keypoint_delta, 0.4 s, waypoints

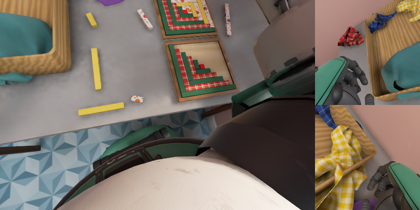R -206 300 554, 1 100 -2, -59 2 81, 9, tips 18 30 107, 17 64 108, 6 43 74, -10 40 66, -22 39 59. L -441 162 114, -1 100 0, 45 0 -89, 9, tips 18 -30 107, 18 -65 108, 7 -43 74, -10 -41 66, -21 -39 59. Base. Head -27 61. Camera 355, 12 96 26, 99 -13 0

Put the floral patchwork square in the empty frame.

R499517501503499496498499504t500500500i500499500m500500500r500500499l500500500 L500500500502501496498501504t500501501m500500500r500500500l500500500 B500500500 E500500
